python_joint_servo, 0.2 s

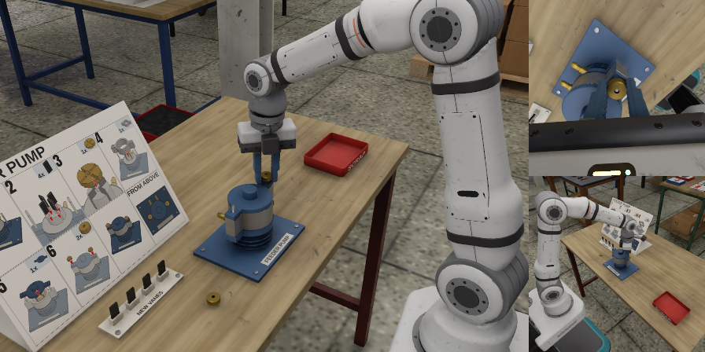R joints 16 13 110 0 57 37, 502 -126 135, 0 0 -100, -80 -60 0, 23. Torso joints 414. Camera 113 694 725, 36 -76 -55, -90 -44 0
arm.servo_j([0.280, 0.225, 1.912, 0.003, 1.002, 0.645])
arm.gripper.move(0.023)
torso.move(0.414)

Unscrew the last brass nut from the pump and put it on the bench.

arm.servo_j([0.280, 0.228, 1.909, -0.002, 1.005, 0.123])
arm.gripper.move(0.000)
